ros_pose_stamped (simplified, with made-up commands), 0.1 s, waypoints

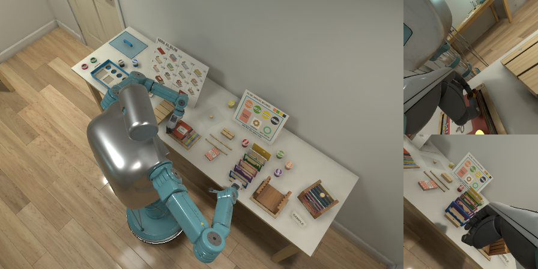R 329 -361 972, 0 0 -100, 95 30 0, 11, tips 15 33 125, 22 60 126, 4 60 125. L 305 193 829, 0 0 -100, 91 41 0, 5, tips 18 -32 106, 18 -61 108, 6 -44 63. Base. Camera -90 -664 2438, 28 40 -87, 82 -57 1
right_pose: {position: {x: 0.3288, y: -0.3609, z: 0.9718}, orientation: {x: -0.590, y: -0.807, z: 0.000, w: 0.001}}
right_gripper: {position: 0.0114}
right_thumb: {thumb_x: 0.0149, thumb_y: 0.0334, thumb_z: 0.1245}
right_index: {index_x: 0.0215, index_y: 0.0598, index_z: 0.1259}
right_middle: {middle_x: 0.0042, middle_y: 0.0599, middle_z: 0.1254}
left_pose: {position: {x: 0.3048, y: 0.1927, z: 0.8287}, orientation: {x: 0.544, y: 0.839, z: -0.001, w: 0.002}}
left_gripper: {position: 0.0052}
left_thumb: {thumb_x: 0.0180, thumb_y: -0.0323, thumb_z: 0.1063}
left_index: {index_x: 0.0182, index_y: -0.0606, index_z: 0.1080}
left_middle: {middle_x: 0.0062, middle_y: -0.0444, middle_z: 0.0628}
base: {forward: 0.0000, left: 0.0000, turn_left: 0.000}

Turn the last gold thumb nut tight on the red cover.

right_pose: {position: {x: 0.3285, y: -0.3614, z: 0.9721}, orientation: {x: -0.594, y: -0.805, z: 0.002, w: 0.003}}
right_gripper: {position: 0.0112}
right_thumb: {thumb_x: 0.0150, thumb_y: 0.0328, thumb_z: 0.1245}
right_index: {index_x: 0.0206, index_y: 0.0604, index_z: 0.1251}
right_middle: {middle_x: 0.0043, middle_y: 0.0597, middle_z: 0.1253}
left_pose: {position: {x: 0.3037, y: 0.1914, z: 0.8296}, orientation: {x: 0.719, y: 0.695, z: 0.002, w: -0.001}}
left_gripper: {position: 0.0000}
left_thumb: {thumb_x: 0.0183, thumb_y: -0.0376, thumb_z: 0.1035}
left_index: {index_x: 0.0192, index_y: -0.0549, index_z: 0.1052}
left_middle: {middle_x: 0.0062, middle_y: -0.0445, middle_z: 0.0628}
base: {forward: -0.0001, left: 0.0000, turn_left: 0.000}
